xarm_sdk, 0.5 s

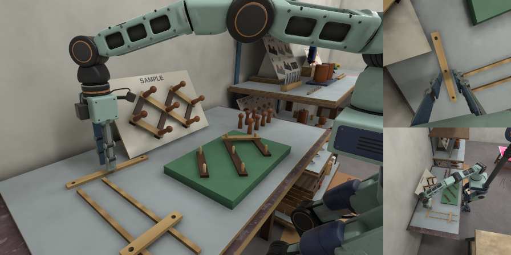R 552 465 774, 0 0 -100, -100 9 0, 36. Base. Camera 25 705 1073, 63 -69 -36, -74 -67 0
arm.set_servo_cartesian([551.6, 465.4, 773.5, 179.8, 0.1, -95.4])
arm.set_gripper_position(223)
base.move(0.0, 0.0, 0.0)

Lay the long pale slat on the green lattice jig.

arm.set_servo_cartesian([555.4, 463.2, 757.9, 179.8, 0.1, -95.9])
base.move(0.1, 0.0, 0.0)
